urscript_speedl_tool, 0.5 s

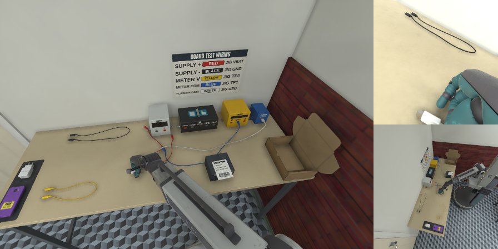R -279 843 468, -29 94 -17, -48 1 87, 11, tips 18 26 104, 18 69 106, 6 36 87, -8 31 78, -18 32 70. Base. Head 0 46. Camera 849, 0 72 69, 100 0 0

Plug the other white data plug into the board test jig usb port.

speedl(in_tool([-0.003, -0.003, 0.021, -0.02, 0.00, 0.05]), a=5)
rq_move(237)
set_thumb([0.000, 0.003, -0.001])
set_index([0.000, -0.006, -0.002])
set_middle([-0.001, 0.002, 0.000])
set_ring([-0.001, 0.000, -0.001])
set_little([0.001, -0.001, 0.001])
set_base([0.000, 0.000, 0.000])
set_head([0.00, 0.00])
